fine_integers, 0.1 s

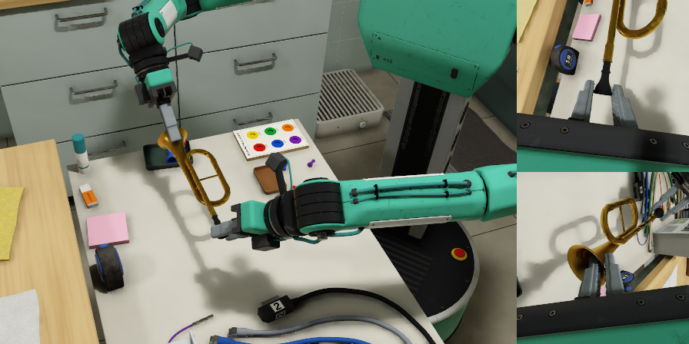R 578 -347 151, 41 61 -68, 45 51 73, 7. L 719 -143 124, 8 -75 -65, -68 44 -59, 24. Camera 1347 242 963, -65 -34 -68, -49 87 4
57799,-34725,15082,8972,25558,11550,742,71896,-14303,12380,10160,-24573,11725,2379

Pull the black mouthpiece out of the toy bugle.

57823,-34709,15133,8965,25506,11580,9,71987,-14286,12349,10068,-24555,12002,114
